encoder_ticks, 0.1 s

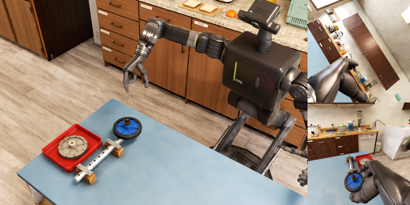R joints 107 73 -78 114 -100 64 -100, 519 -271 1083, 24 56 -79, 92 -39 0, 45, tips 15 6 124, 15 88 126, 6 43 74, -10 40 66, -21 39 60. L joints -4 27 38 134 60 -26 77, 427 379 1101, 72 -63 29, -61 -77 -17, 96, tips 15 12 123, 21 -106 124, 4 -106 125, -13 -107 122, -28 -104 102. Torso joints 223. Base. Camera 1192 517 1899, -53 -54 -66, -71 70 0
3269,2880,1163,3342,906,2772,916,45,15,6,124,15,88,126,6,43,74,-10,40,66,-21,39,60,2002,2351,2479,3569,2736,1748,2921,96,15,12,123,21,-106,124,4,-106,125,-13,-107,122,-28,-104,102,223,0,0,2048

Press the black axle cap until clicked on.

3276,2892,1172,3345,926,2781,900,44,15,6,124,14,88,125,6,44,74,-10,40,66,-21,39,59,2002,2351,2479,3569,2735,1747,2922,96,15,12,123,21,-106,124,4,-106,125,-13,-107,122,-28,-104,102,223,0,0,2048
